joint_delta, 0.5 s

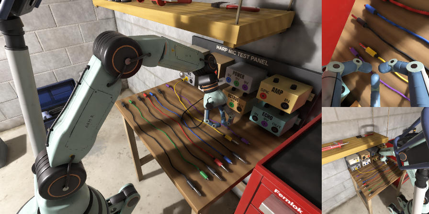R joints -3 20 83 -35 67 -76, 561 -106 39, 3 -52 -86, -7 85 -52, 15, tips 0 -16 132, 13 7 131, -13 7 131. Torso joints 8. Base. Camera 96 -428 535, 40 70 -60, 84 -53 -6

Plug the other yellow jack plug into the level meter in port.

R532513532493450514501t500500501i501501502m499501502
